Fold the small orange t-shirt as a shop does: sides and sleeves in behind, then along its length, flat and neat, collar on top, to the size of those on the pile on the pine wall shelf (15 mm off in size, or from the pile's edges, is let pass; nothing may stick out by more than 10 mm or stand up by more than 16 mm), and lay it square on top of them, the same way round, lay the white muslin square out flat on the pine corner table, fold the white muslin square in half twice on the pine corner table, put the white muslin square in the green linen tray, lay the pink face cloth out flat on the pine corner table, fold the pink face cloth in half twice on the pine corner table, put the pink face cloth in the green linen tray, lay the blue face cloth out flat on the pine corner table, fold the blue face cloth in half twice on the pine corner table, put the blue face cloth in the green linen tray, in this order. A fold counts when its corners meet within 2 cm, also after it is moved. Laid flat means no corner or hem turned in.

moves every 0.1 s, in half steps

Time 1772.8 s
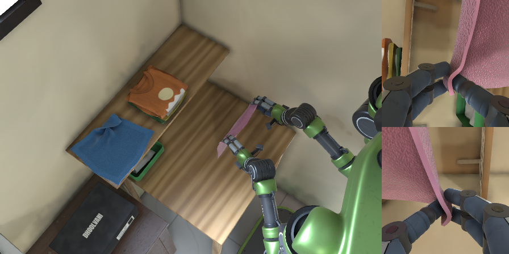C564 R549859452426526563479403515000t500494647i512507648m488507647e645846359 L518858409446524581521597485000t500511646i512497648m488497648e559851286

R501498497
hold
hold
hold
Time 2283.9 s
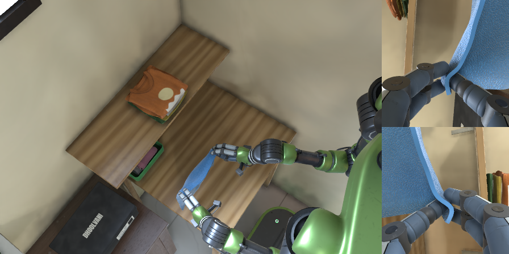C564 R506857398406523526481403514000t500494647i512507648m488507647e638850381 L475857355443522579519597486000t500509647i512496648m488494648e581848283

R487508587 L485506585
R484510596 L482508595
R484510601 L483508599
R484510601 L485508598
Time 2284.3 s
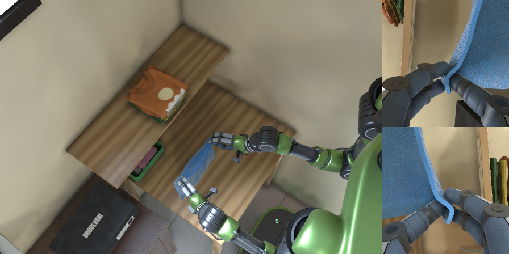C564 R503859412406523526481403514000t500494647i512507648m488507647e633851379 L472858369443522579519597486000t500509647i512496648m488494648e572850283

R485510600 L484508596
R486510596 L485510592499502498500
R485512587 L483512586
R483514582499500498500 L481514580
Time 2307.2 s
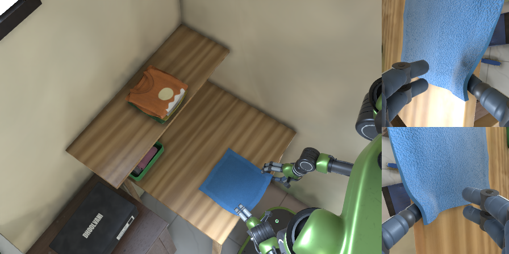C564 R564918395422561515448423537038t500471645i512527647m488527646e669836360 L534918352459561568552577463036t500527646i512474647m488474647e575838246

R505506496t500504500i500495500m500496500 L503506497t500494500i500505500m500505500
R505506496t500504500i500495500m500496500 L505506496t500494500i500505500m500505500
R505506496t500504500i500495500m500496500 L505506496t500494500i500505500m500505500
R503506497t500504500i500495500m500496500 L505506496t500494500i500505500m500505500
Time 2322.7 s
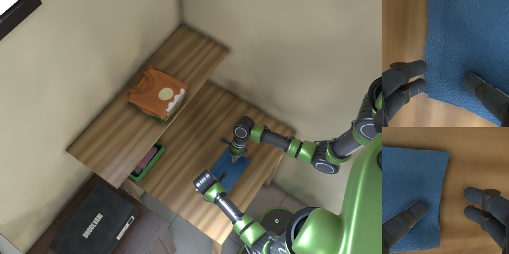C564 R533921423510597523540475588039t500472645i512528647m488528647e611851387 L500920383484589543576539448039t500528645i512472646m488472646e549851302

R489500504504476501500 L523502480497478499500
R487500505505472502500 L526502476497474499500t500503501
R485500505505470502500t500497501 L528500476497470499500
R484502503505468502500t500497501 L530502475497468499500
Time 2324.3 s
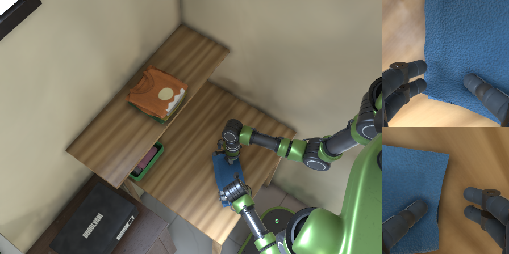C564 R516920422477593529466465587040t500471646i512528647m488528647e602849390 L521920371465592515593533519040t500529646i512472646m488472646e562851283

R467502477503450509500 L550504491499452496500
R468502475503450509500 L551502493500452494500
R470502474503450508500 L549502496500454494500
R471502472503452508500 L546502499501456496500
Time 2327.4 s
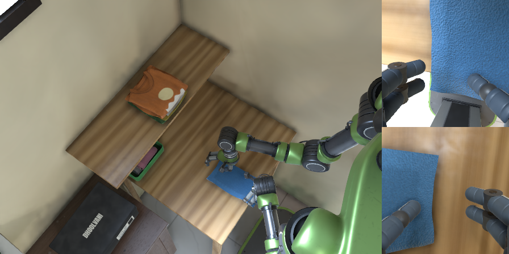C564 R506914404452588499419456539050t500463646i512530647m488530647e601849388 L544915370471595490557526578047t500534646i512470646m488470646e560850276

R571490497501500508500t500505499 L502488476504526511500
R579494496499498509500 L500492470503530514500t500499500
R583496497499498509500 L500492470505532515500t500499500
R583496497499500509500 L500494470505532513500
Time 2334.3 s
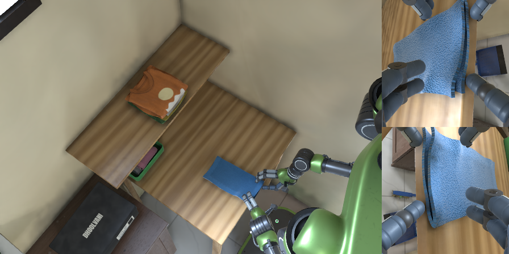C564 R557920385416555495447423537045t500468645i512530647m488531647e665839362 L544920367478555581552577463045t500532646i512470646m488469646e570842252

R498480501 L499480503
hold
R500492500 L500492500
hold
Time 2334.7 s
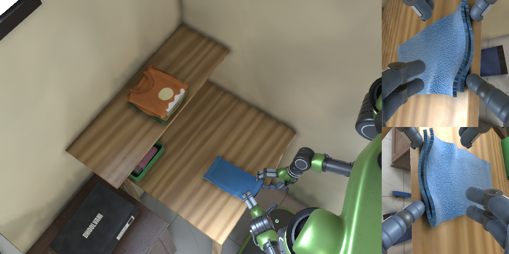C564 R557918385416555494448423537045t500468645i512530647m488531647e665838361 L544918367478554581552577463045t500532646i512470646m488469646e570842252

hold
hold
R500502500t500504500i500496500m500495500 L500502500t500496500i500504500m500504500
R502504499t500505500i500495500 L501504497t500495500m500505500
R504506499i500495500m500495500 L503506497t500495500i500504500
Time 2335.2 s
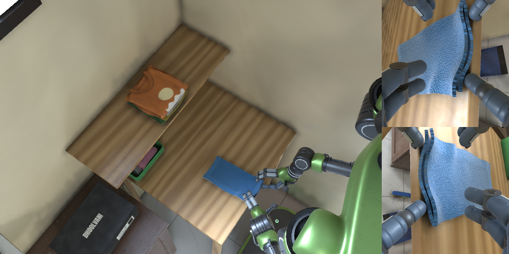C564 R557918385416555494448423537040t500471645i512528647m488528647e665838361 L544918367478554581552577463040t500529646i512472646m488472646e570842252

R505506496t500505500i500495500m500495500 L505506496t500495500i500504500m500505500
R505506496t500505500i500495500m500495500 L505506496t500495500i500504500m500505500
R505506496t500505500i500495500m500495500 L505506496t500495500i500504500m500505500
R503506497t500505500i500495500m500495500 L503506497t500495500i500504500m500505500
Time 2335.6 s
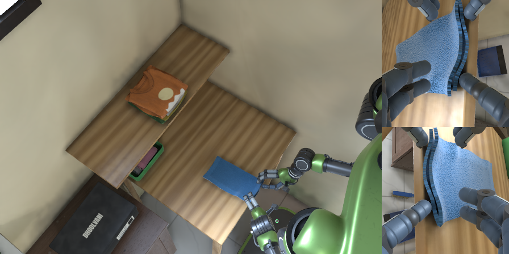C564 R558919385416554495448423537029t500476645i512522647m488522647e666838361 L544919366478554581552577463029t500524646i512477646m488477646e570842251

R503506497t500505500i500495500m500495500 L503506497t500495500i500504500m500505500
R503506497t500505500i500495500m500495500 L504506499t500495500i500504500m500505500
R505506496t500505500i500495500m500495500 L506506498t500495500i500504500m500505500
R505506496t500505500i500495500m500495500 L505506496t500495500i500504500m500505500
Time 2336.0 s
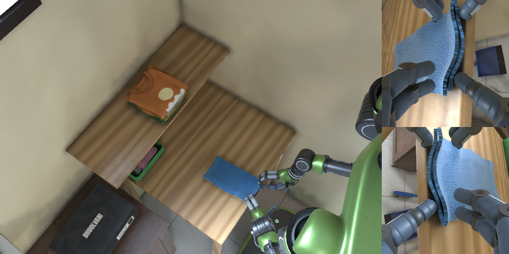C564 R558920384416554494448423537018t500482645i512517647m488517647e666838362 L545920366478554581552577463019t500518646i512481646m488483646e569842251

R506506498t500505500i500495500m500495500 L505506496t500495500i500504500m500505500
R506506498t500505500i500495500m500495500 L505506496t500495500i500504500m500505500
R504506499t500505500i500495500m500494500 L504506499t500495500i500504500m500505500
R503506497t500505500i500495500m500494500 L504506499t500495500i500504500m500505500
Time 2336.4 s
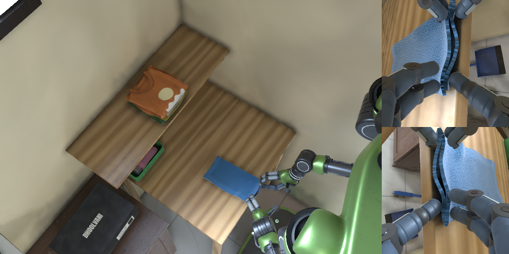C564 R559921384416554495448423537007t500488645i512512647m488511647e666838362 L546921365478554581552577463008t500512646i512485646m488488647e569841251

R503506497t500505500i500495500m500494500 L503506497t500495500i500504500m500505500
R503506497t500505500i500494500m500494500 L503506497t500495500i500504500m500505500
Rt500506500i500494500m500493499 L503506497t500494500i500504501m500505500
R504502499t500507499i500494499m500492498 Lt500494499i500504500m500506499
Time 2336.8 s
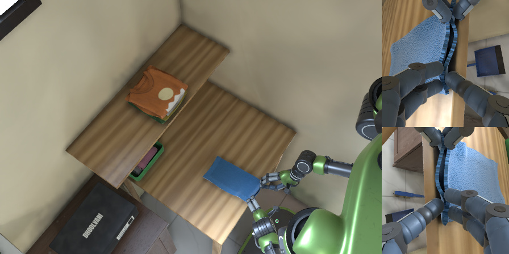C564 R560922383416554494448423537001t500490647i512507647m488509648e667838362 L546922365478554581552577463001t500508646i512489647m488491648e568841251

R502502499t500503499i500493499m500496498 L502502499t500493499i500505500m500507499
Rt500508496i500495497m500491496 Li500506500m500506499
Rt500513494i500493497m500487495 Lt500498499i500505500m500504498
R500500500t500517492i500491495m500484493 Li500505500
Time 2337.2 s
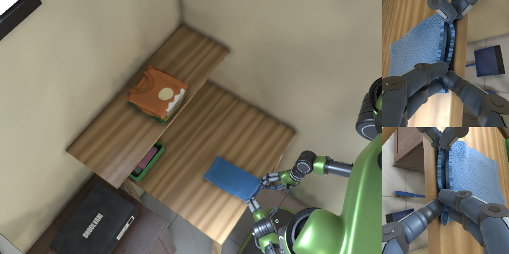C564 R560922383416554495448423537000t500491647i512502646m488509648e667838362 L546922365478554581552577463000t500506647i512494647m488490649e568841251

Ri500492496 Lt500495498i500501499m500507497
Lt500490496i500504498m500510496
Lt500486494i500507496m500514495
Lt500484492i500510495m500516493
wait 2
R498498501t500511494i500497498m500487494 L498498501t500489494i500505497m500512494
R497496503t500497498i500510501m500501497 L497494503t500505498i500492500m500499497
R495494504t500481500i500525502m500516499 L495492504t500520500i500482501m500484499
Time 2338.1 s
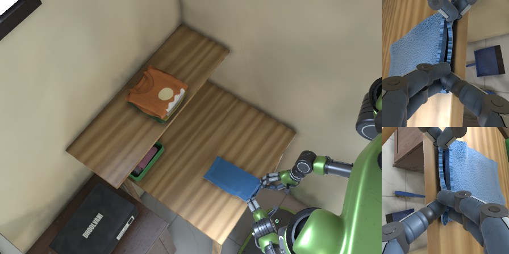C564 R560922383416554494448423537000t500492646i512501645m488509648e667838362 L546922365478554581552577463000t500504645i512496646m488491648e568841251

R495492504t500476500i500529502m500521499 L495492504t500525500i500476501m500479499
R495492504t500477500m500521499 L495492504t500526501i500478501m500479500
R495492504t500488500i500513500m500512500 L495492504t500515500m500488499
R495494504t500496500m500505500 L495492504t500506500
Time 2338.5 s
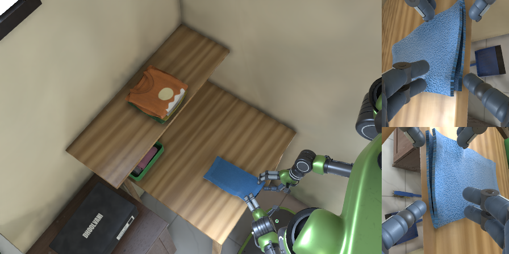C564 R559921384416555495448423537044t500468645i512529647m488529646e666838362 L546920365478555581552577463042t500531646i512472647m488470647e569842251

R494494502m500501500 L493492504m500499500
R494494502 L494492506
R494492502 L496492506
R495492504 L496492506
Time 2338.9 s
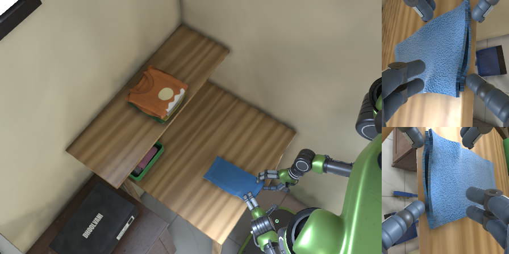C564 R558920384416554494448423537045t500468646i512531647m488530647e666838362 L545919366478554581552577463045t500532646i512470647m488469647e569842252

R495492504 L495492504
R495494504 L495492504
R495494504 L495492504
hold
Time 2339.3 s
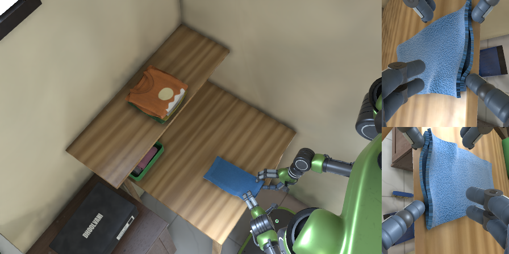C564 R557919385416554495448423537045t500468646i512531647m488530647e665838362 L544918367478554581552577463045t500532646i512470647m488469647e570842252

hold
R498498501 L498498501
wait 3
R505504496497500497500 L505504496497500497500
R509506495496500493500 L508508493496500493500
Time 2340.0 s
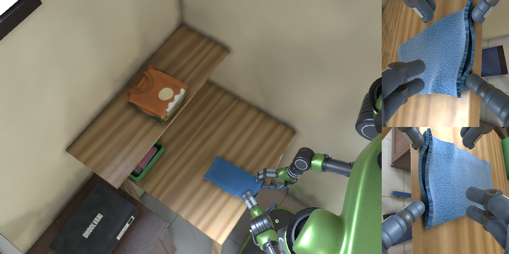C564 R557918385416555494447424537045t500468646i512531647m488530647e665839362 L544918367478555581553576463045t500532646i512470647m488469647e570842252

R513510494493500492500 L511512490493500492500
R513510494492500490500 L513514489492500490500
R511512494492500488500 L512516492492500488500
R507512496491500486500 L509514495491500486500
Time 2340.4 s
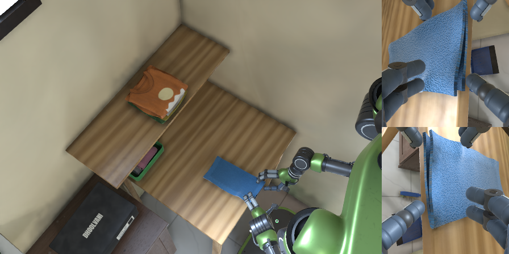C564 R559920384419559492444428540045t500468646i512531647m488530647e664839361 L546920365481559578557572460045t500532646i512470647m488469647e570842253

R505512496489500485500 L505514496489500485500
R503510497489500485500 L503512497489500485500
R502508499
R502504499
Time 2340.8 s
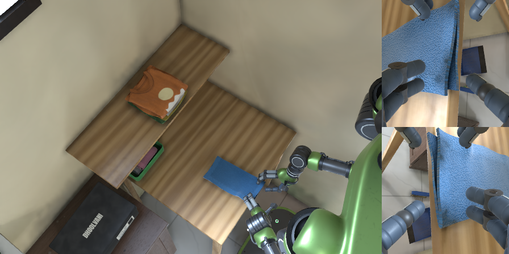C564 R560922383424564489438435544045t500468646i512531647m488530647e662840362 L546922365485564575562565456045t500532646i512470647m488469647e571843255

hold
hold
hold
hold
R498500501496500495500 L500500506496500495500
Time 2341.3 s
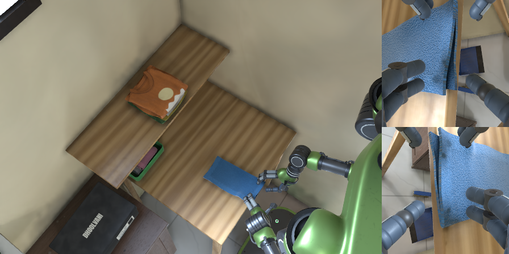C564 R560922383425565488438435544045t500468646i512531647m488530647e661841362 L546922365486565575562564456045t500532646i512470647m488469647e572843256

R494502502492500490500 L501500510494500489500
R492502503491500486500 L500500513491500486500
R491502503490500484500 L501500515489500485500
R493502504489500485500 L499500515489500485500
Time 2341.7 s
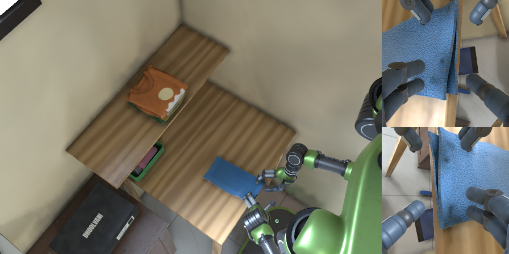C564 R559922384429569486434441547045t500468646i512531647m488530647e658842363 L547922366490569572566559453045t500532646i512470647m488469647e571845259

R493502504489500485500 L499500515489500485500
R495506504492500488500 L499504511492500488500
R496512501495500491500 L500510506
R496516501 L499514503496500495500
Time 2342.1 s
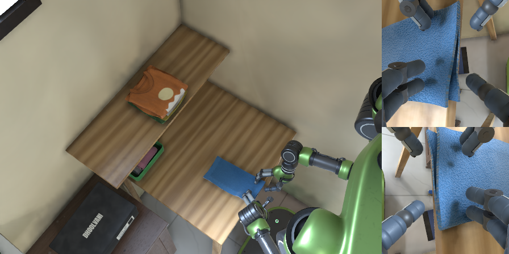C564 R558923384433573482430448550045t500468646i512531647m488530647e654844365 L547923368495573568570552451045t500532646i512470647m488469647e570846264

R498516501497500497500 L498516501
R498512501 L498512501
hold
R503504497 L504502499
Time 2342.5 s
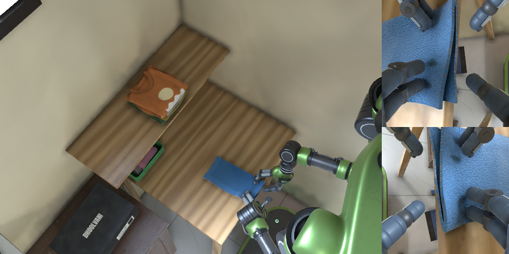C564 R558925384434573481430450550046t500468646i512531647m488531646e653845365 L546925368496573568570550450045t500532646i512470647m488469647e570847265

R508502493 L507502496
R512502492503500501500 L510502492
R513502489 L512502492503500501500
R515502489m500497500 L512500492
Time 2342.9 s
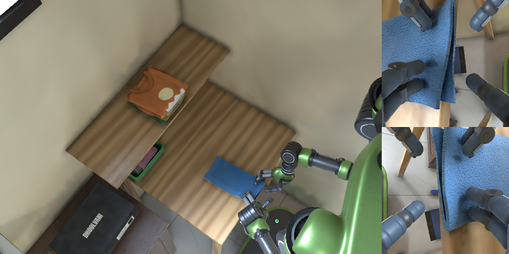C564 R559926383434573482430449550047t500468646i512531647m488533647e654844365 L548925368495573568570551450046t500532646i512470647m488468647e570847264

R515500489 L512500492m500502500
R512500492m500496500 Lm500503499
R507500496501500502500
R502496499m500495500 L502496499501500502500
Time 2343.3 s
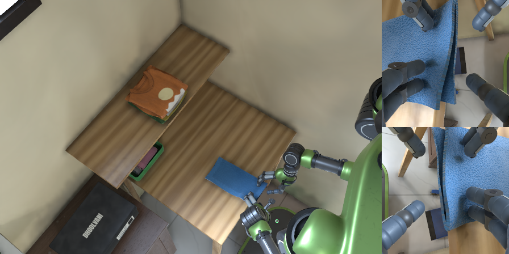C564 R561926382434573482430448550046t500468646i512531647m488533647e656843364 L549925367495573568570551451045t500532646i512470647m488469646e570846262

R502492499 L500490500m500503500
R500488500501500502500m500495500 L500486500501500504500
R500486500501500504500m500496499 L500484500503500503500
R500484500 L500484500503500503500m500499500
